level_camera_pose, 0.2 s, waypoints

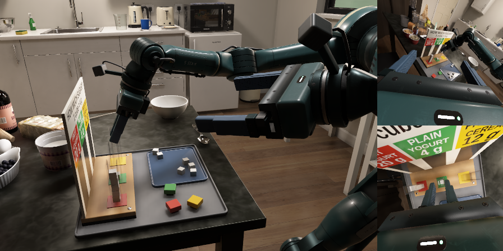R -182 304 638, -42 90 -9, -21 0 98, 23. L 51 137 392, -80 22 55, 52 -20 83, 110. Base. Camera 454, -1 40 91, 100 2 0
R455576409458590491479500598023 L513534348420522555552480583110 B500500500

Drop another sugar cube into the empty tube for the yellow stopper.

R463574413458590490477500597023
